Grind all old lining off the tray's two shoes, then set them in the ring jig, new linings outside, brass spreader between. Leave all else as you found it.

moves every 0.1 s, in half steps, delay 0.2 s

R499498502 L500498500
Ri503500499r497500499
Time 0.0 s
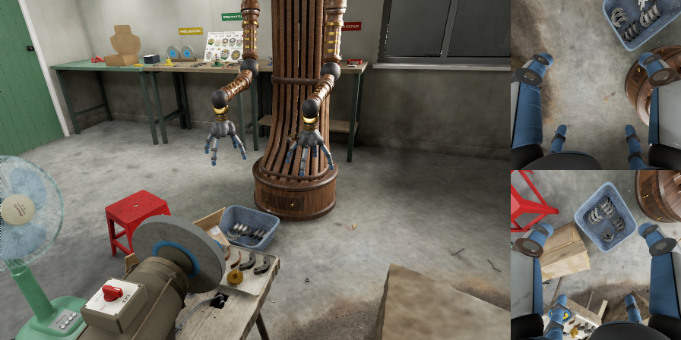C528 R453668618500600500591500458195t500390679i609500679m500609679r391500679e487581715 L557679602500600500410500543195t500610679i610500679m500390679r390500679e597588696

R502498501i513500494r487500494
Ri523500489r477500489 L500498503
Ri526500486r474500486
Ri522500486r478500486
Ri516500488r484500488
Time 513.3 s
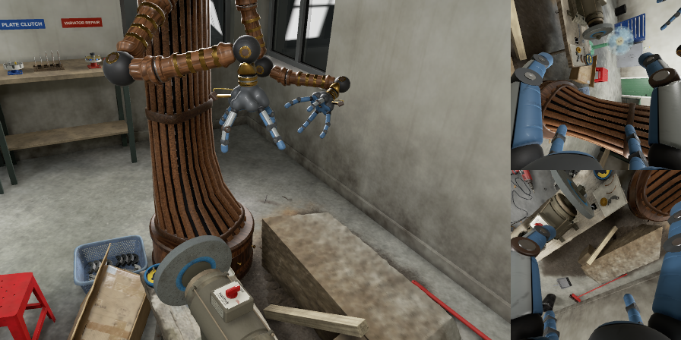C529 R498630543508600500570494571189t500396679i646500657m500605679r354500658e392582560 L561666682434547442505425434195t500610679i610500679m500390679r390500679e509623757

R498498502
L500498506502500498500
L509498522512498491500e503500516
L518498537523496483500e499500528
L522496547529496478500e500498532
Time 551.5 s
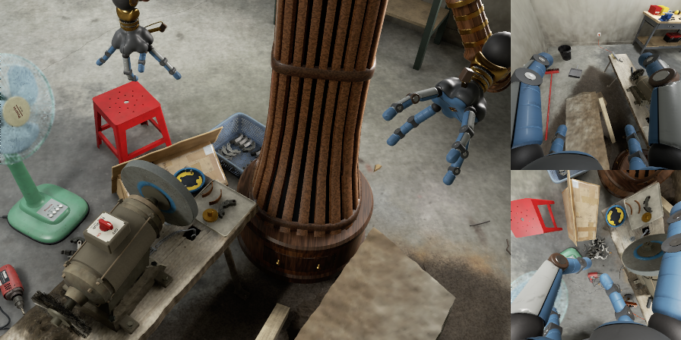C548 R408780615500600500474500403029t500475679i646500657m500524678r360500663e481710690 L597702453437550441428434522195t500610679i610500679m500390679r390500679e680734565

hold
B502494498
B506484494
B509477491
B508480491
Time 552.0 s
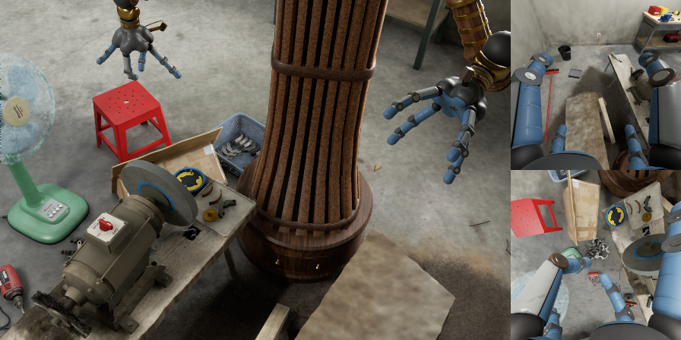C548 R407779616500600499474499404029t500475679i646500657m500524678r360500663e478710689 L595702453436549441428434522195t500610679i610500679m500390679r390500679e677734564

hold
hold
hold
hold
hold
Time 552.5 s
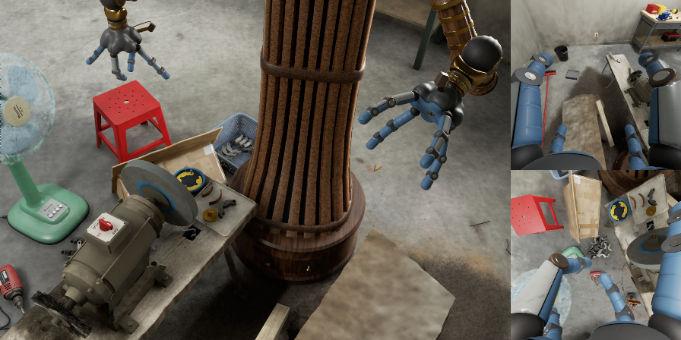C548 R401779616500600500472500404029t500475679i646500657m500524678r360500663e475710690 L586702450435550442429434523195t500610679i610500679m500390679r390500679e671734561

hold
hold
hold
hold
hold
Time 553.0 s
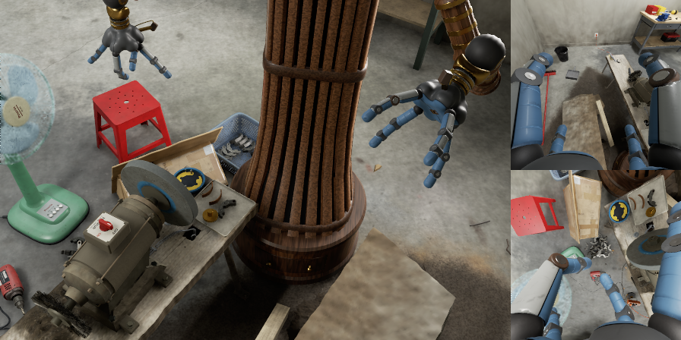C548 R400780616500600500472500404029t500475679i646500657m500524678r360500663e474710689 L586702451435550442428434523195t500610679i610500679m500390679r390500679e671734561

Ri503500496r494500495
Ri490500508r497500498 L500504496
R500502496i486500511r507500505
Ri486500511r514500511
Ri485500510r515500511
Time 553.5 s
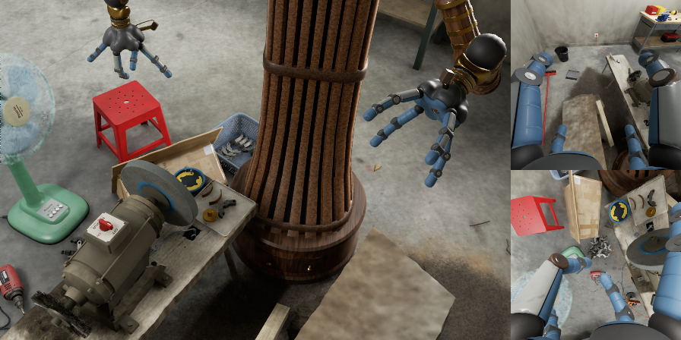C548 R401779616500600499472500404029t500475679i640500662m500524678r359500662e474710690 L586702451435550442429434523195t500610679i610500679m500390679r390500679e671734561

Ri485500509r515500510
Ri484500509r516500509
Ri484500508r516500508
Ri484500507r516500508
Ri483500506r517500507
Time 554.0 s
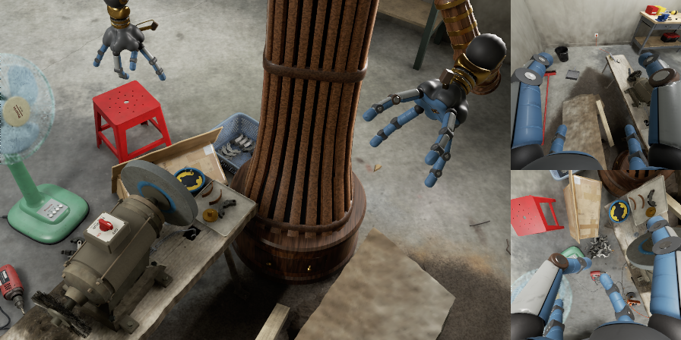C548 R401779616500600499472499404029t500475679i618500676m500524678r382500677e474710690 L586702451435550442429434523195t500610679i610500679m500390679r390500679e671734561

Ri483500506r517500506
Ri483500505r517500505
Ri483500504r517500504
Ri483500503r517500504
R502502495i483500502r518500503
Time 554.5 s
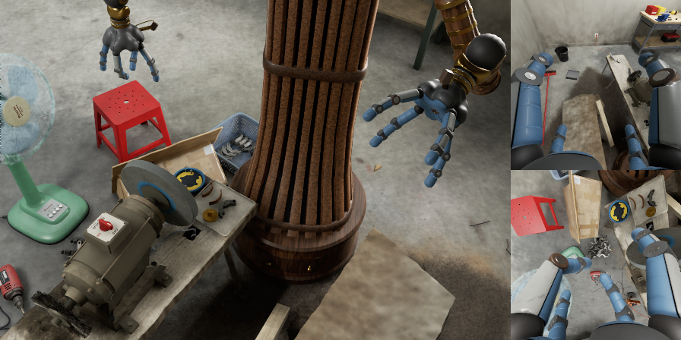C548 R401779616500600499472499404029t500475679i593500685m500524678r407500686e474710690 L586702451435550442429434523195t500610679i610500679m500390679r390500679e671734561

Ri483500502r518500502
R502502495i484500501r518500501
Ri488500500r518500500
Ri492500499r518500500
Ri494500499r518500499
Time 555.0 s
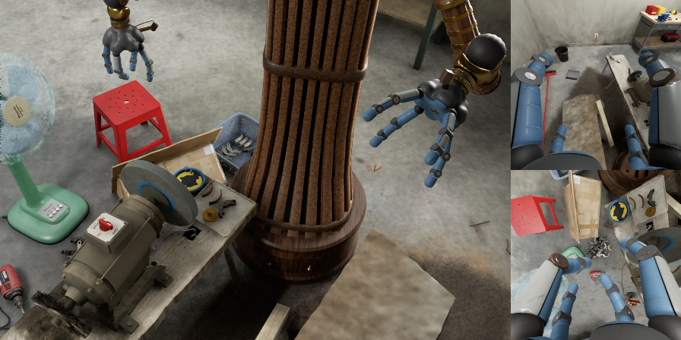C548 R401780616500600499472500404029t500475679i569500687m500524678r433500689e474710689 L586702451435550442429434523195t500610679i610500679m500390679r390500679e671734561

Ri494500499r495500498
Ri494500498r517500497
Rr517500497
Ri496500498r517500497
Ri495500498r517500496
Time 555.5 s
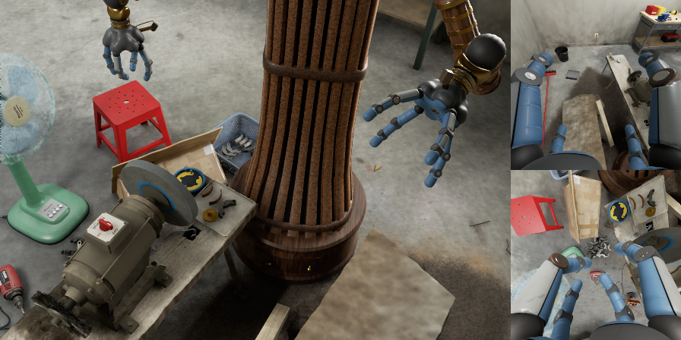C548 R401780616500600499472499404029t500476679i559500685m500524678r453500687e474710689 L586702451435550442429434523195t500610679i610500679m500390679r390500679e671734561

Ri495500498r516500495
Ri495500498r516500494
Ri495500498r516500494
Ri495500498r515500493
Ri495500497r515500492
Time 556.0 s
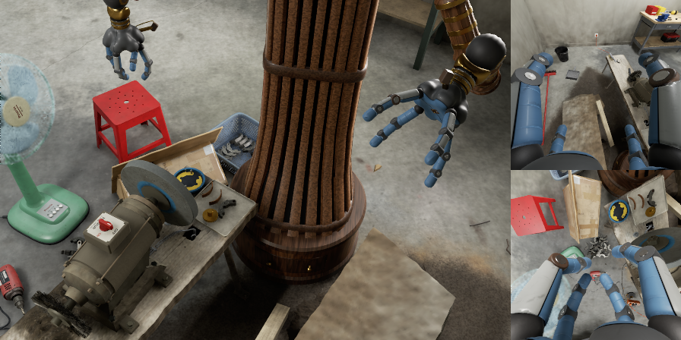C548 R401780616500600499472499404029t500475679i553500682m500524678r477500680e474710689 L586702451435550442429434523195t500610679i610500679m500390679r390500679e671734561

Rr515500492
Rr514500491
Rr514500490
Rr513500490
Rr513500489
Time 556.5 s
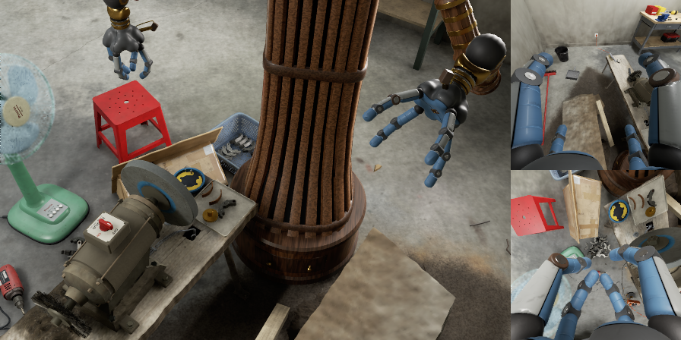C548 R401780616500600499472499404029t500475679i548500679m500524678r499500668e474710689 L586702451435550442429434523195t500610679i610500679m500390679r390500679e671734561

Rr512500489
Rr511500488
Rr511500488
Rr510500488
Rr509500487
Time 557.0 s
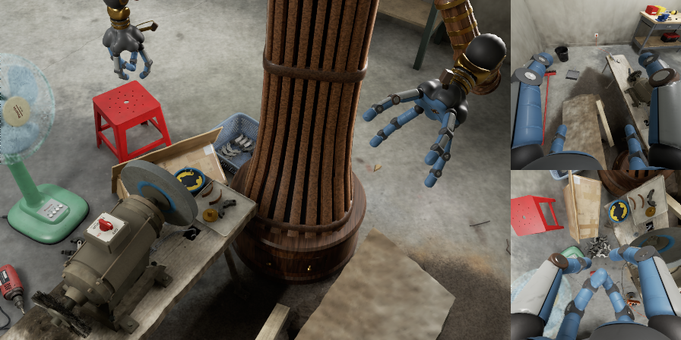C548 R401780616500600499472499404029t500475679i548500679m500524678r517500651e474710689 L586702451435550442429434523195t500610679i610500679m500390679r390500679e671734561

Rr506500490
Rr504500492
Rr502500493
Rr502500494
Rr501500494
